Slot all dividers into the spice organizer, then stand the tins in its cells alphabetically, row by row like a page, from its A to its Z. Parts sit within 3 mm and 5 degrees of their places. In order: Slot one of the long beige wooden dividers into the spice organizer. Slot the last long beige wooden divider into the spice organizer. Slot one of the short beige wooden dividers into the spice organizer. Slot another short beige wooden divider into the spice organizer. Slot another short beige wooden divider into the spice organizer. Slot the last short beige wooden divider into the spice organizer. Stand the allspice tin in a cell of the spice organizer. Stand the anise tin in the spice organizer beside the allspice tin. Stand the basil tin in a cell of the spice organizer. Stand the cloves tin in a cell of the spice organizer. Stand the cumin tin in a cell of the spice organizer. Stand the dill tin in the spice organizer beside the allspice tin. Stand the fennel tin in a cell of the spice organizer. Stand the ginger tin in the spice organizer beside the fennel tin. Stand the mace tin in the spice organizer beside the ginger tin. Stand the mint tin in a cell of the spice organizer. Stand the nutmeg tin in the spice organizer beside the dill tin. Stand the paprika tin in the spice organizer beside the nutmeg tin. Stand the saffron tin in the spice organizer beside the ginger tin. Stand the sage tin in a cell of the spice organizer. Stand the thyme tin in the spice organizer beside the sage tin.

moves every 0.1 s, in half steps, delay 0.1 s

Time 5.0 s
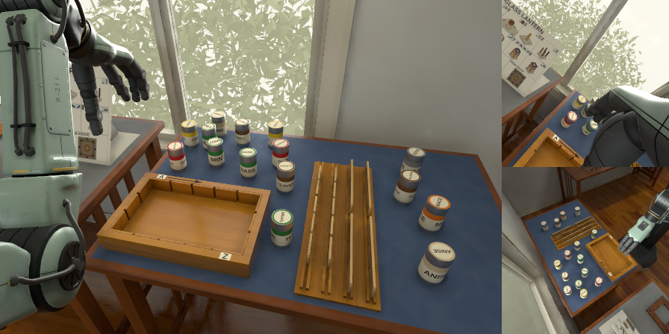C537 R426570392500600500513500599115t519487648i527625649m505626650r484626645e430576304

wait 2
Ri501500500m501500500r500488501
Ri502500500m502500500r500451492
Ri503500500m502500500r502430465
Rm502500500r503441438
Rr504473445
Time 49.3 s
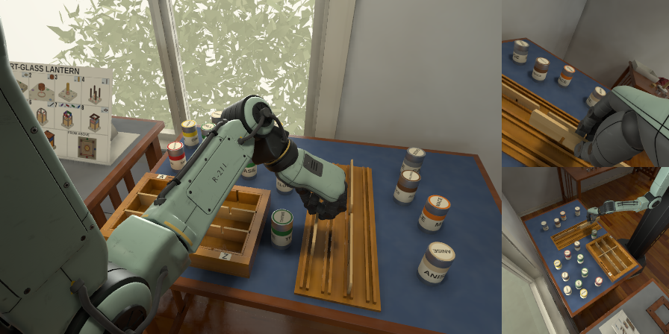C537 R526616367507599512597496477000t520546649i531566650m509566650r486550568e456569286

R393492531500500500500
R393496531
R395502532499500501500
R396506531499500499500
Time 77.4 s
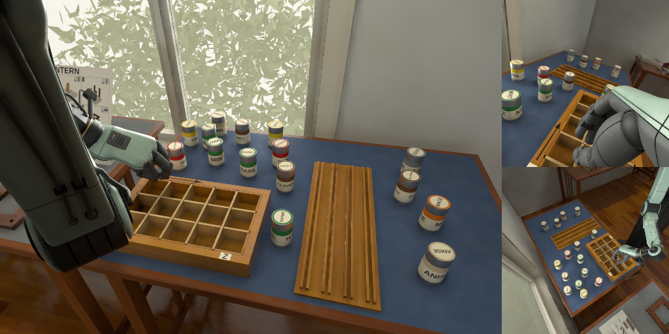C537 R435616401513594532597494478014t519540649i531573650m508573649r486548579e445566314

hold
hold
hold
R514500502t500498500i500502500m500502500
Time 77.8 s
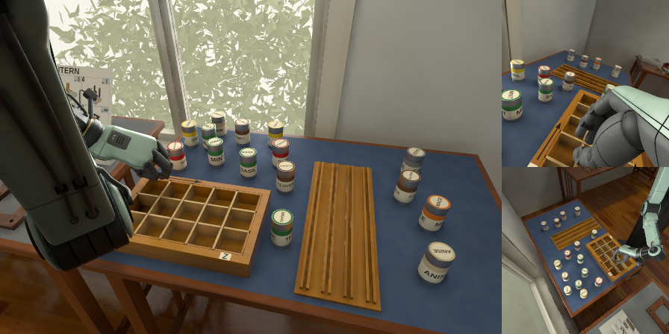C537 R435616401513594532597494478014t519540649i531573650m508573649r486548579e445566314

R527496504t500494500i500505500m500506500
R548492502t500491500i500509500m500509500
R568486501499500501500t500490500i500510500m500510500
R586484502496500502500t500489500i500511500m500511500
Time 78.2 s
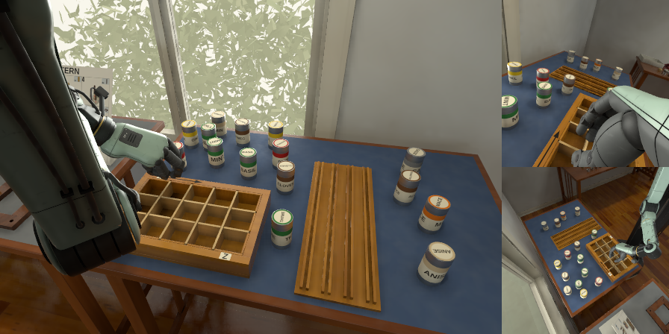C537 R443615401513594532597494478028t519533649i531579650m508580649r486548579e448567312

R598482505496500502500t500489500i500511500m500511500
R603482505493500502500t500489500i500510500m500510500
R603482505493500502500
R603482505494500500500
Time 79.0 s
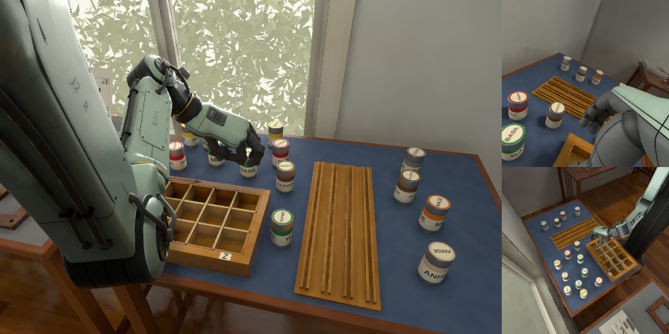C537 R485608403508597523598497479058t519517649i531594650m508595649r486548579e458568307

R603482505494500500500
R603482505493500502500
R605482506493500502500
R605482506494500500500
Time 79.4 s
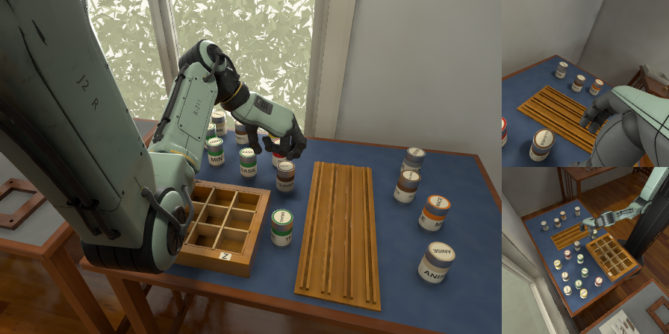C537 R510603403505598517598498480058t519517649i531594650m508595649r486548579e462568312

R605482506493500499500
R602482506493500502500
R603482507493500502500
R605482506494500500500
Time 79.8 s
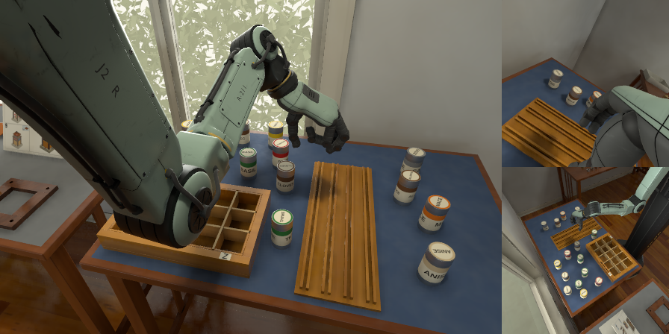C537 R533600404503599512598499480058t519517649i531594650m508595649r486548579e469565320

R605482506494500500500
R605482506494500500500
R605482506493500502500
R605482506493500502500
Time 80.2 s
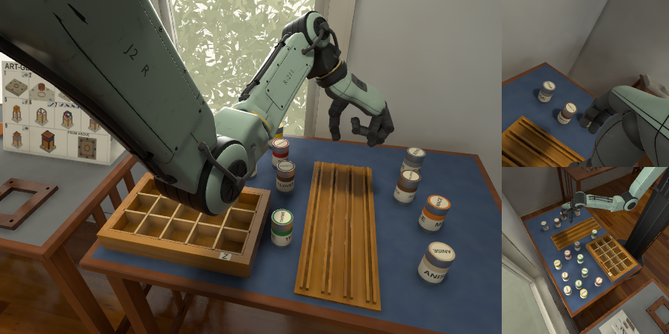C537 R556596405502600507598500480058t519517649i531594650m508595649r486548579e480560329

R605482506494500500500
R602484506494500500500
R601484505494500500500
R591486506494500500500
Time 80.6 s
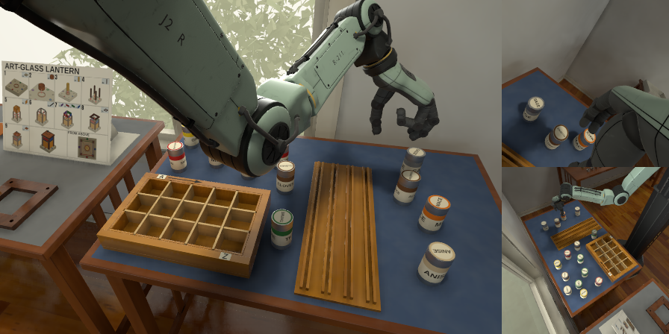C537 R579593406500600502598500481058t519517649i531594650m508595649r486548579e494552339

R576488504
R554494504
R533498503
R514498502
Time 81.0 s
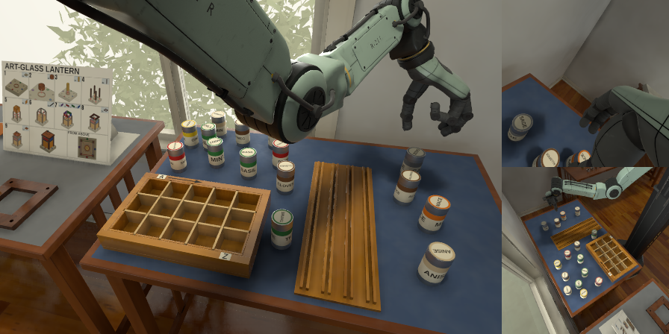C537 R594591406499600500598501481058t519517649i531594650m508595649r486548579e506543344

hold
hold
hold
R500502500
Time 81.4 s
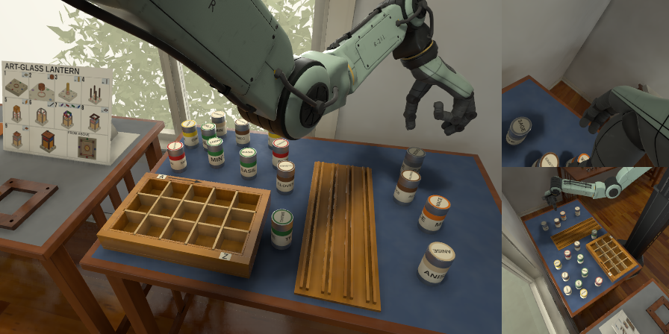C537 R595591406500600500598500481058t519517649i531594650m508595649r486548579e507542345

R500508500e500508500
R499520499e500522500
R499534499e500536500
R500546500e500542500
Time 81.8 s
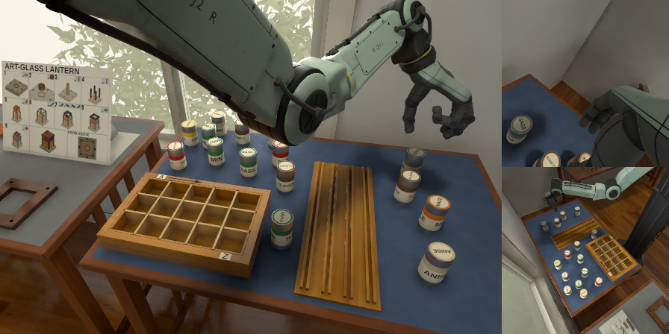C537 R595594406500600500598500481058t519517649i531594650m508595649r486548579e507544345

R501552501e500542500
R500550500e500540500
R500538500e500538500
R500534500e500538500
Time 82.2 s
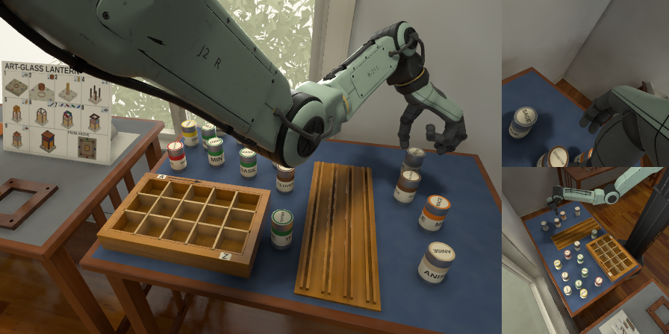C537 R595605406500600500598500481058t519517649i531594650m508595649r486548579e507553345

R500536500e500540500
R500540500e500540500
R500538500e500540500
R500538500e500540500
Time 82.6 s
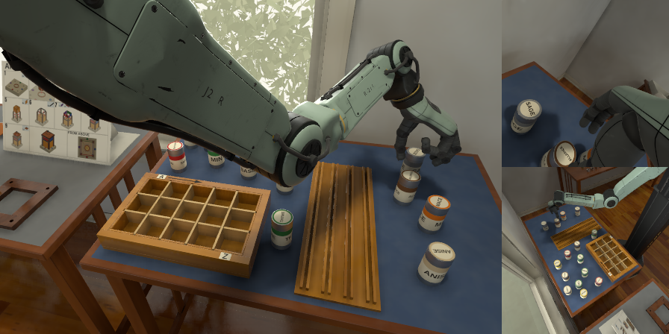C537 R595614406500600500598500481058t519517649i531594650m508595649r486548579e507562345

R500538500e500540500
R500530500e501540501
R500516500e501528501
hold
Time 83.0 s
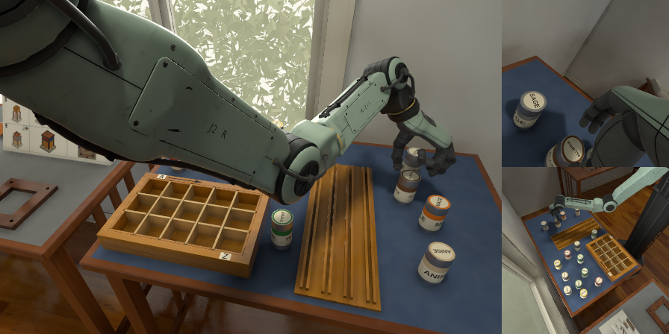C537 R595620406500600500598500481058t519517649i531594650m508595649r486548579e507571345

hold
hold
hold
R499504501
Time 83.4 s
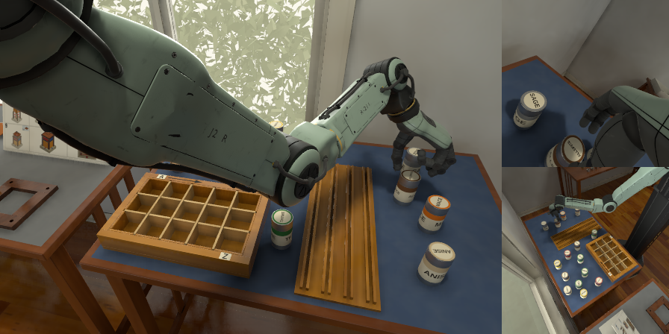C537 R595621406500600500598500481058t519517649i531594650m508595649r486548579e507572345

R497514503
R499526504t500503500i500498500m500499500
R500534503t500506500i500495500m500496500
R500532500
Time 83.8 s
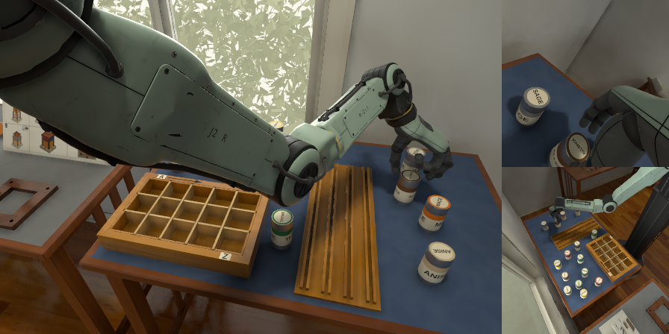C537 R595625407500600500598500481056t519519649i531593650m508594649r486548579e507572345

R500524500t500505500i500495500m500495500
R500516500t500504500i500495500m500496500
Rt500504500i500495500m500496500
Rt500499500i500499500m500496500
